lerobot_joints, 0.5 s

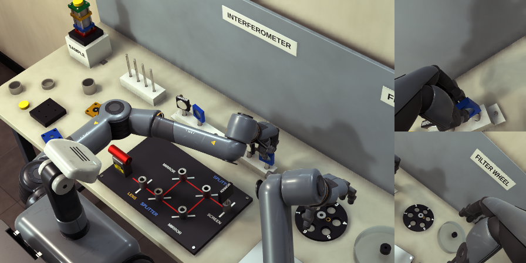R joints 19 87 23 121 87 -96 35, 479 -372 1178, 0 0 -100, 100 0 0, 96, tips 17 -13 122, 29 106 123, 6 107 125, -18 107 121. L joints 83 29 -75 84 50 -81 84, 674 -42 958, 0 0 -100, -99 -15 0, 6, tips 16 -34 123, 24 -56 125, 6 -57 124, -13 -40 65. Torso joints 593. Base. Camera -306 -864 2424, 45 52 -73, 70 -71 -8
{"right_j1.pos": 18.5, "right_j2.pos": 87.2, "right_j3.pos": 22.9, "right_j4.pos": 121.3, "right_j5.pos": 87.5, "right_j6.pos": -95.8, "right_j7.pos": 34.9, "right_grip.pos": 100, "right_thumb_x.pos": 16.8, "right_thumb_y.pos": -12.7, "right_thumb_z.pos": 121.9, "right_index_x.pos": 29.1, "right_index_y.pos": 106.0, "right_index_z.pos": 123.5, "right_middle_x.pos": 5.6, "right_middle_y.pos": 107.0, "right_middle_z.pos": 124.6, "right_ring_x.pos": -18.0, "right_ring_y.pos": 106.8, "right_ring_z.pos": 121.1, "left_j1.pos": 83.1, "left_j2.pos": 28.9, "left_j3.pos": -75.0, "left_j4.pos": 83.5, "left_j5.pos": 50.4, "left_j6.pos": -80.6, "left_j7.pos": 83.6, "left_grip.pos": 7, "left_thumb_x.pos": 16.3, "left_thumb_y.pos": -33.9, "left_thumb_z.pos": 123.5, "left_index_x.pos": 24.3, "left_index_y.pos": -56.3, "left_index_z.pos": 124.9, "left_middle_x.pos": 5.6, "left_middle_y.pos": -57.0, "left_middle_z.pos": 124.4, "left_ring_x.pos": -13.2, "left_ring_y.pos": -40.3, "left_ring_z.pos": 64.6, "t1.pos": 593.2, "forward.pos": 0.0, "left.pos": 0.0, "turn_left.pos": 0.0}

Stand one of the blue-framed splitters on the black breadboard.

{"right_j1.pos": 18.5, "right_j2.pos": 87.2, "right_j3.pos": 23.0, "right_j4.pos": 121.4, "right_j5.pos": 87.5, "right_j6.pos": -95.9, "right_j7.pos": 35.0, "right_grip.pos": 100, "right_thumb_x.pos": 16.8, "right_thumb_y.pos": -12.7, "right_thumb_z.pos": 121.9, "right_index_x.pos": 29.1, "right_index_y.pos": 105.9, "right_index_z.pos": 123.5, "right_middle_x.pos": 5.6, "right_middle_y.pos": 107.0, "right_middle_z.pos": 124.6, "right_ring_x.pos": -18.0, "right_ring_y.pos": 106.8, "right_ring_z.pos": 121.1, "left_j1.pos": 84.9, "left_j2.pos": 30.0, "left_j3.pos": -72.6, "left_j4.pos": 84.4, "left_j5.pos": 52.4, "left_j6.pos": -82.6, "left_j7.pos": 81.3, "left_grip.pos": 0, "left_thumb_x.pos": 21.5, "left_thumb_y.pos": -68.9, "left_thumb_z.pos": 105.8, "left_index_x.pos": 22.3, "left_index_y.pos": -37.3, "left_index_z.pos": 115.9, "left_middle_x.pos": 5.6, "left_middle_y.pos": -40.1, "left_middle_z.pos": 115.4, "left_ring_x.pos": -13.2, "left_ring_y.pos": -40.3, "left_ring_z.pos": 58.8, "t1.pos": 593.2, "forward.pos": 0.0, "left.pos": 0.0, "turn_left.pos": 0.0}
